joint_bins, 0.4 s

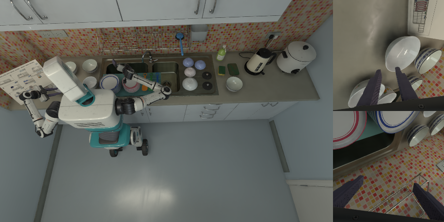R joints 50 55 -53 133 31 -58 94, 532 -114 240, 79 42 -44, -5 76 65, 128. L joints -23 40 52 109 81 -89 -85, 368 489 105, 58 -33 -74, 79 44 42, 36. Torso joints 366. Base. Camera -401 -489 1350, 39 0 -92, -4 -100 -2

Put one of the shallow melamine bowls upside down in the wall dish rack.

128 128 128 128 128 128 128 255 144 118 106 94 141 140 93 72 128 128 128 128
